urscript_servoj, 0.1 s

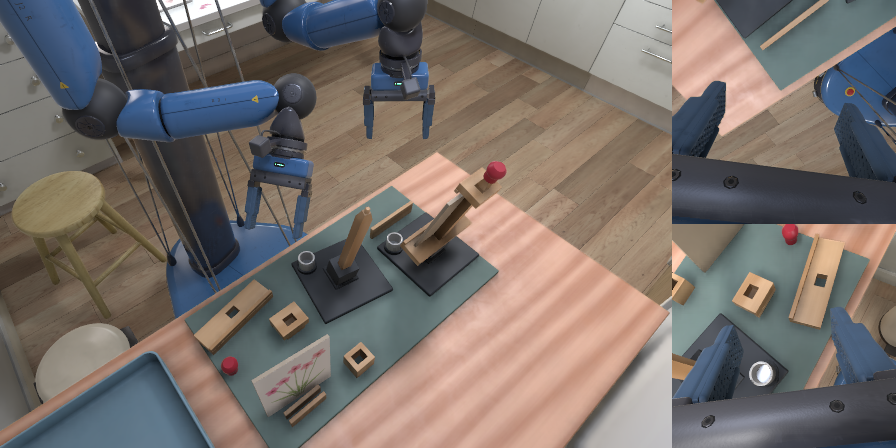R joints -43 -4 100 -44 -109 -80, 380 -137 955, 27 -65 -71, -92 -38 0, 76. L joints -11 4 115 1 -112 131, 454 142 1020, 11 -3 -99, -86 -50 -8, 94. Torso joints 817. Base. Camera 742 -450 1542, -37 51 -78, 81 59 0
servoj([-0.7479, -0.0768, 1.7528, -0.7696, -1.8985, -1.3892]) # right
rq_move(49) # right
servoj([-0.1866, 0.0630, 2.0102, 0.0134, -1.9578, 2.2887]) # left
rq_move(0) # left
set_torso([0.817])
set_base([0.000, 0.000, 0.0000])

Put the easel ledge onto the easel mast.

servoj([-0.6305, -0.0258, 1.5929, -0.6962, -1.9224, -1.1860]) # right
set_base([0.000, 0.000, -0.0002])
